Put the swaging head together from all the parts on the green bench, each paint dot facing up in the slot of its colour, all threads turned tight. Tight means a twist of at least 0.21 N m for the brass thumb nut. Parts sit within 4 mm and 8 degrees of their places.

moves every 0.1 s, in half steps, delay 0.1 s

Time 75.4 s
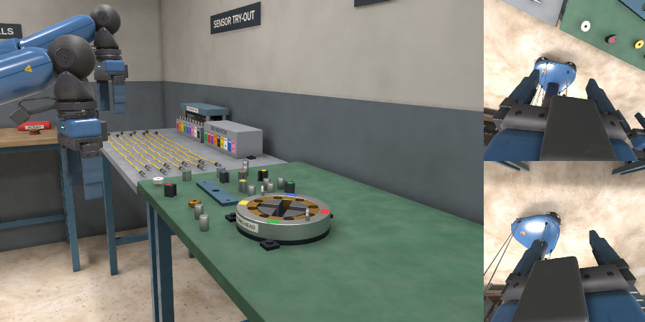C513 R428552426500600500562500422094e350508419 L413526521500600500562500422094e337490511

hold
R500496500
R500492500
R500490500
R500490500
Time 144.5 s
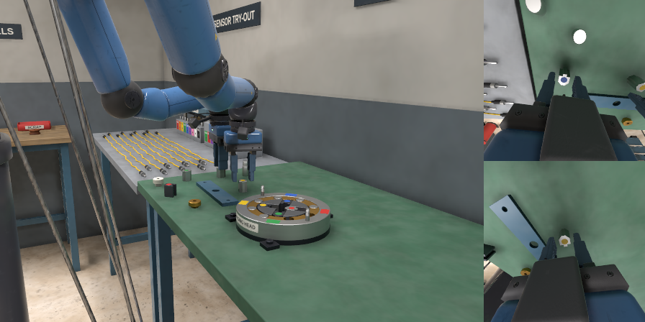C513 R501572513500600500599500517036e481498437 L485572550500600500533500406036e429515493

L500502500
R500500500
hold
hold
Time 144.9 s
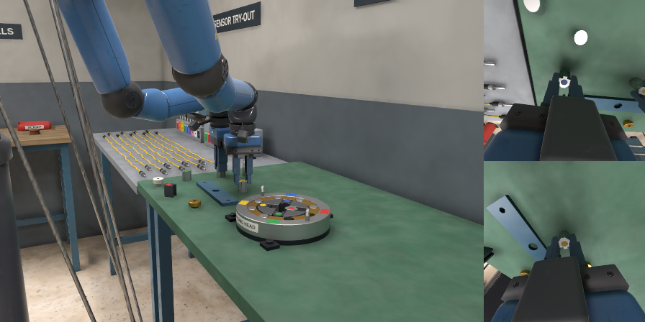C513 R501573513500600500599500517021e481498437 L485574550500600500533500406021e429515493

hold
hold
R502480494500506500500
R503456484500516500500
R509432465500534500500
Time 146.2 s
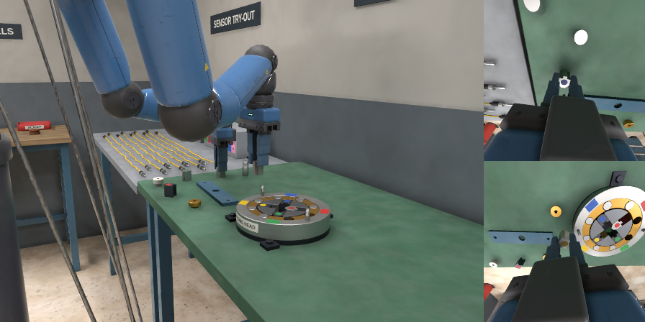C513 R511553478500600500551500414021e479514410 L485574550500600500533500406021e429515493

R526520406498594499500
R523530416497584500500
R519536429500572500500
R514530451500550500500
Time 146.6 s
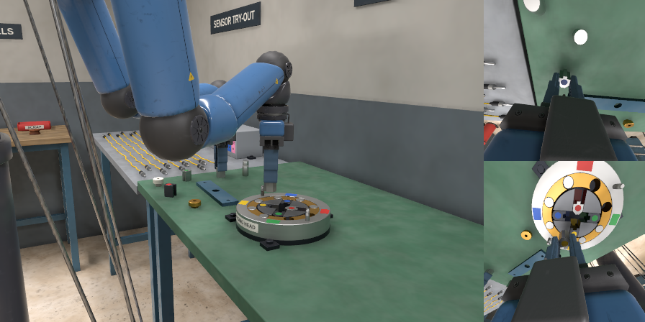C513 R516558459500600500487500401021e475518395 L485573550500600500533500406021e429515493

R507518474500526500500
R502508489498510499500
hold
R499500502500500500500
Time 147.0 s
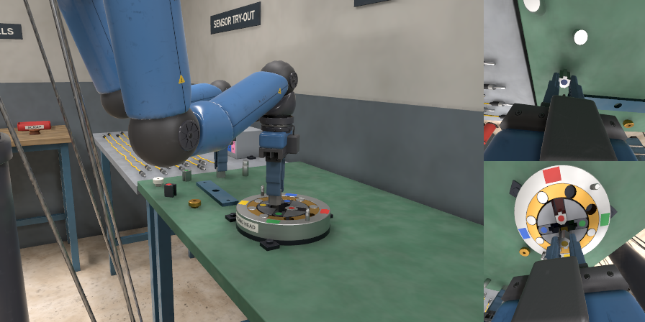C513 R517562453500600500468500405021e472519390 L485574550500600500533500406021e429515493

hold
R500498500
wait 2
R500502500
R500506500
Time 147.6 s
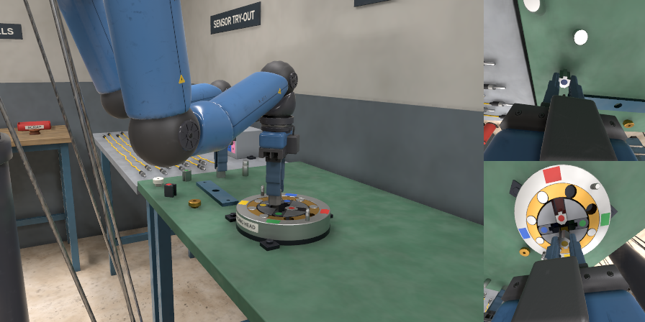C513 R517562454500600500468500405021e472519390 L485574550500600500533500406021e429515493

R500510500500502500500
R500516497
R500520497
R500522500
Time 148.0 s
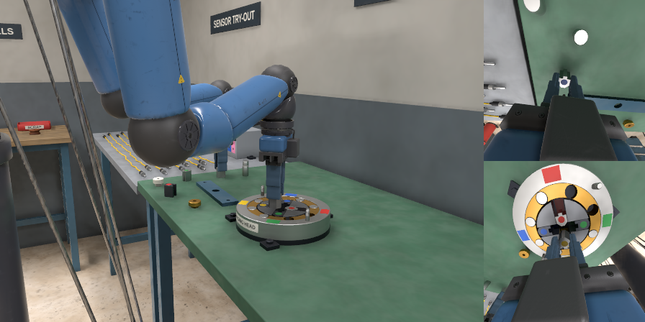C513 R517564453500600500468500405021e472519389 L485574550500600500533500406021e429515493

R500518500
R500512500
R498506499
hold
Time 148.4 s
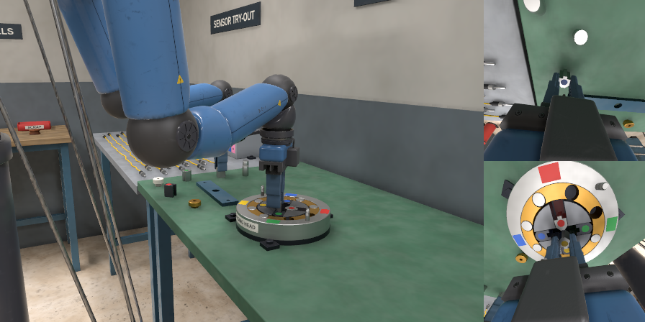C513 R518568454500600500468500405021e472519389 L485574550500600500533500406021e429515493

hold
hold
R500498500500500500510
hold
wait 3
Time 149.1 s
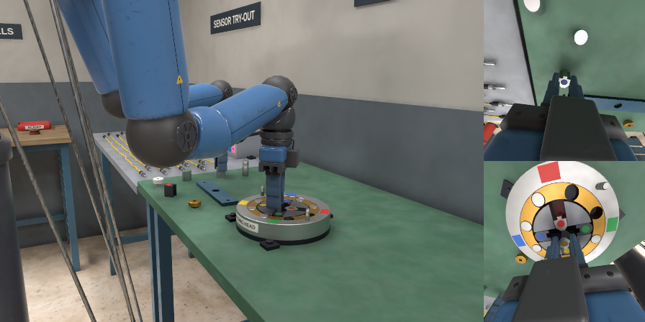C513 R517569453500600500468500405021e471519389 L485574550500600500533500406021e429515493

hold
hold
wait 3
R502480494 L502478494500498500500
R507462485 L506456484500496500500
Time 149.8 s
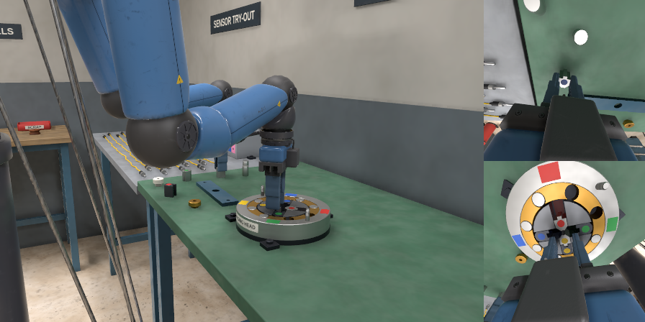C513 R517569454500600500468500405031e472519389 L485574550500600500533500406021e429515493

R520462465 L517428459500488500500
R536470441 L527412433500482500500
R552484416 L537430405500474500500
R564496399 L547460385499468502500
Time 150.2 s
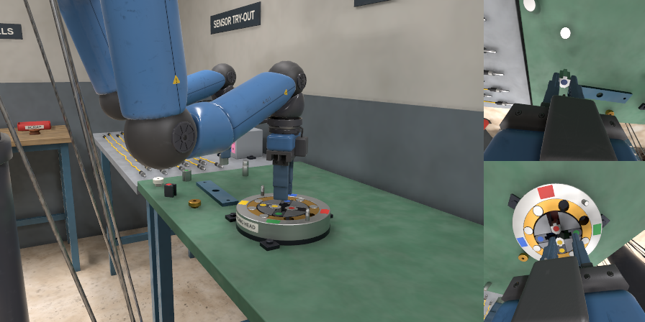C513 R522561446500600500468500405031e471519387 L488559542500600501541500409021e429515490

R569500390 L549482376497466500500
R572500387 L551494375498466499500
R573500389 L552500376498466499500
R573500389 L551502375498464499500
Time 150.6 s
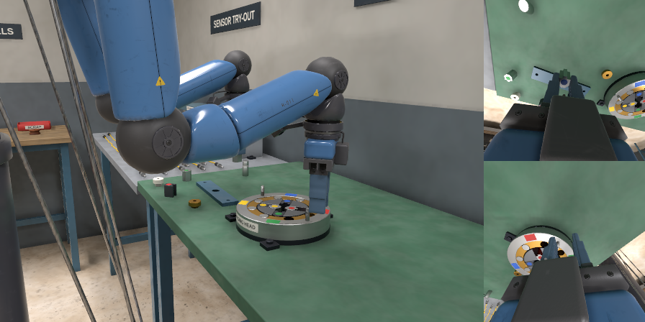C513 R537560423500600501468501405031e470520383 L499554516500600501562501421021e429517482

R572500387 L551500375498464499500
R568500392 L551500375498464499500
R559500408 L552500373499464502500
R545500430 L552500376499466502500
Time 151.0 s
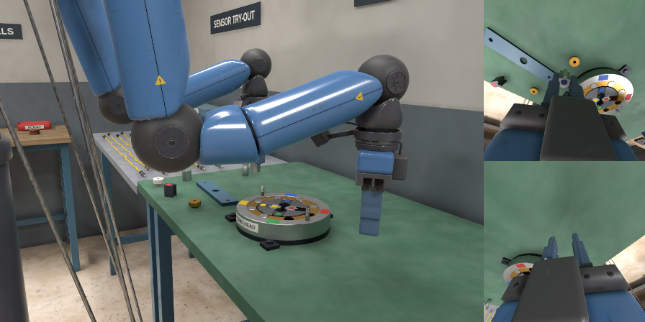C513 R552560399500600501468501405031e476519383 L509554489500600501581500441021e433516476

R528500458 L549506383498468499500
R514498481 L544512395498470499500
R504498493 L531524421498478499500
L521532449498486499500
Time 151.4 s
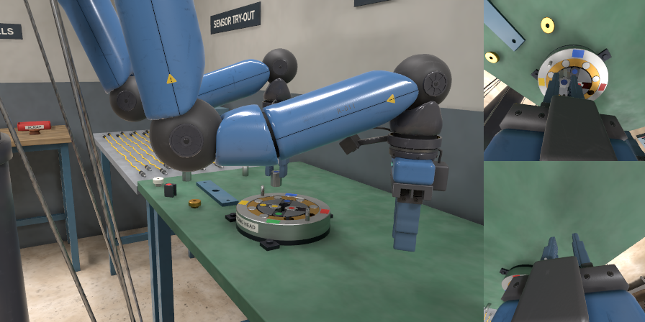C513 R559561388500600500468500405031e481518382 L520556463499600501592501462021e442513469

L511528475498492499500
L505516491
hold
hold
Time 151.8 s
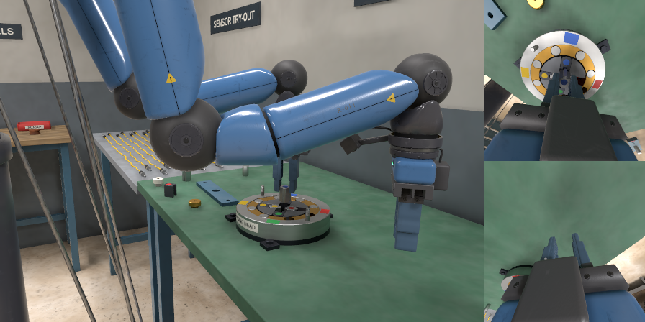C513 R559560388500600500468500405031e481518382 L523561456500600500595500468021e444512467

R500500500
L498500499
hold
hold
hold
